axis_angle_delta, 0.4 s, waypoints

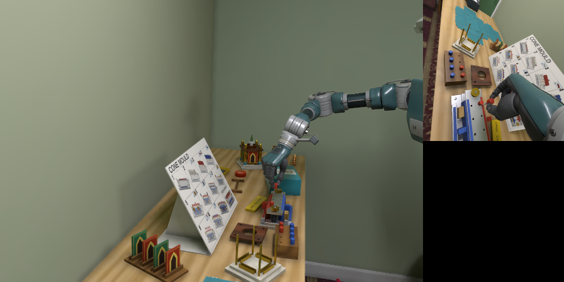R 597 4 149, 0 0 -100, 81 58 0, 3, tips 15 33 124, 16 58 125, 7 45 65, -10 42 58, -22 41 53. Base. Camera 877 1297 617, -4 -97 -24, -100 3 3

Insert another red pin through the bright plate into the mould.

position: -0.2 -3.1 -1.6; rotation: -0.07 0.33 0.94 0.7; gripper: 0.0; thumb: 0.1 0.6 -0.2; index: 0.2 -0.7 -0.2; middle: 0.0 0.0 0.0; ring: 0.0 0.0 0.0; little: 0.0 0.0 0.0
